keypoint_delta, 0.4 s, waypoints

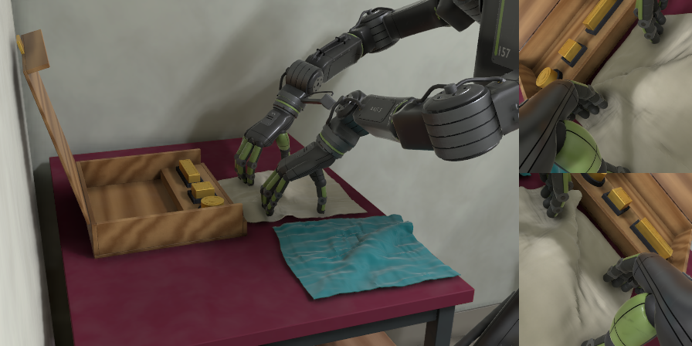R 22 531 1308, -1 100 -1, -81 -2 -59, 80, tips 15 -1 124, 21 94 125, 4 95 125, -12 95 122, -27 94 107. L 75 531 1147, -2 100 1, 100 2 -5, 81, tips 15 2 124, 21 -94 125, 4 -95 125, -12 -95 122, -28 -96 107. Base. Camera 546, 0 37 93, 100 -1 0

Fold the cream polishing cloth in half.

R498503502461499470542501530t503542496i500479500m500488500r500494500l500496501 L499503498451499502550500497t502458496i499522500m500511500r500507500l500505502 B500500500
